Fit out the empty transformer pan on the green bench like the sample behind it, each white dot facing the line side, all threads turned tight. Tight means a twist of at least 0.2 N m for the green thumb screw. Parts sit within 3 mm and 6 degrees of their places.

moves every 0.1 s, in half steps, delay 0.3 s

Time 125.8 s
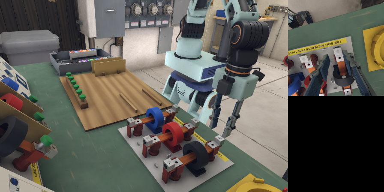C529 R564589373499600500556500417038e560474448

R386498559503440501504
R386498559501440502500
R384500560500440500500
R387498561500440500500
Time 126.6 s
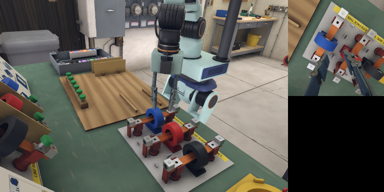C529 R517586397500600499599500486042e537465467

R386500559500440500500
R386500559501440502500
R384498560501438502500
R387498561501438502500
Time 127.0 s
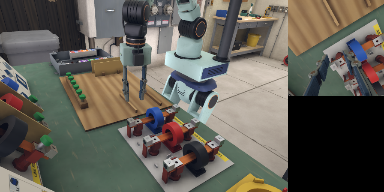C529 R493585410501600499595500530042e526466476

R386498559501440502500
R386498559501440502500
R387500558501442502500
R395502555499444503500
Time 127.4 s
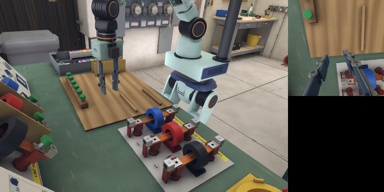C529 R468585423501600500572499569042e514470484

R415516545499454503500
R443538530500470500500
R471550514500484500500
R489542505
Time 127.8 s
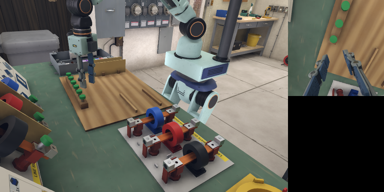C529 R444585435500600501538499593042e502478491

R498526501
R500516500
R500508500501500502500
hold
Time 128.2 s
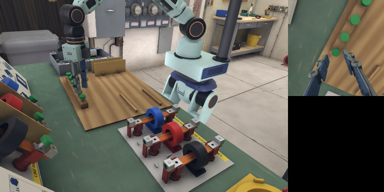C529 R438594438501600500527499596042e495485493

hold
hold
hold
R500516500
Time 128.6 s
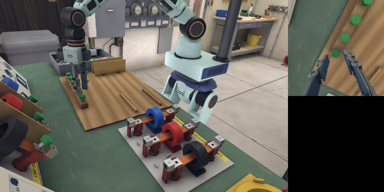C529 R439596438500600501527499596042e495485492

R499530498
R500534500
R500526500
R500518500
R500510500
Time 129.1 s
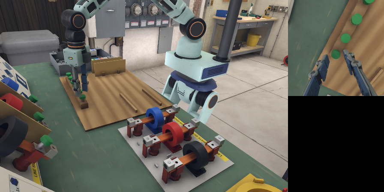C529 R438599438500600501528499596042e494487492

hold
hold
R502500499500500500460
R502500499500500500460
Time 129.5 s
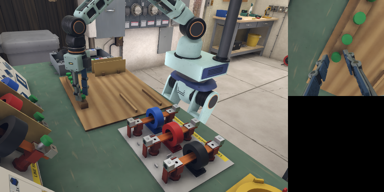C529 R438603438500600501527499596042e493489491

R500500500500500500460
hold
hold
hold
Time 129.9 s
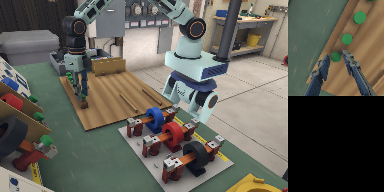C529 R439603438500600501527499596032e493489491

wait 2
R500484500
R502466499
R505448497500496500500
R512444492500490500500
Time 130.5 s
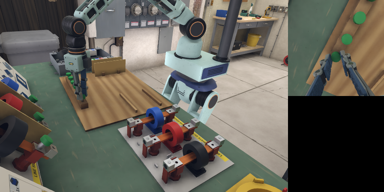C529 R439603438500600501528499596025e493489491

R534456476500472500500
R561474458500452500500
R580480444500436500500e518480495
R592480436500428500500
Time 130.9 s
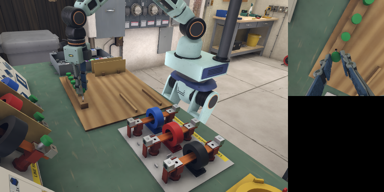C529 R440594437500600501524499597025e496484492

R594478435502426499500
R595478434501424497500
R594478435499424498500
R595478434499424498500
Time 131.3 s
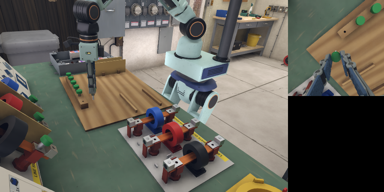C529 R456588426499600501481499598025e500479491

R597478433499424498500
R594480435500426500500
R587484439500430500500
R579492445501436497500
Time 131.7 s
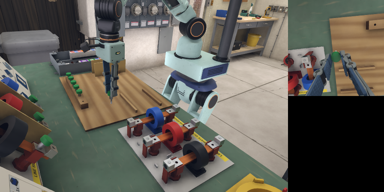C529 R476584412500600501430499572025e504477487

R558516461501454497500
R534538476499472498500
R514542489
R503534498
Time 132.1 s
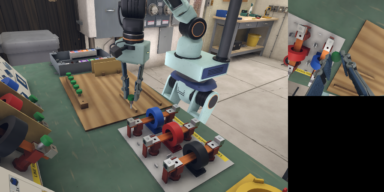C529 R495580399500600501404499527025e506478480

R501522502500500500500
R500512500
hold
hold
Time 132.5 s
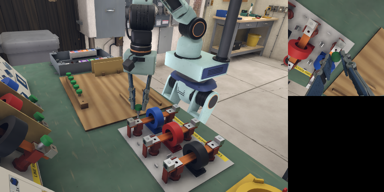C529 R500588396500600501401500515025e504482476

hold
R501504502
R501508502
R501512502
R500512500
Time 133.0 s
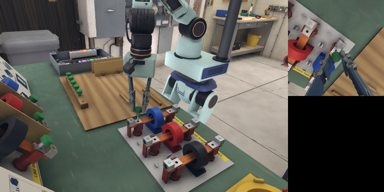C529 R500590396500600501401500515025e504482475

R500508500
R500504500
hold
hold
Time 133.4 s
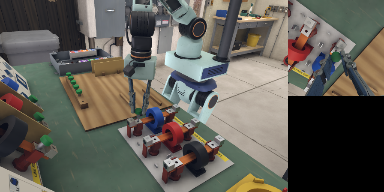C529 R500592396500600501401500515025e504483475

hold
R500508500
R500516500
R500518500
R500514500498506501500
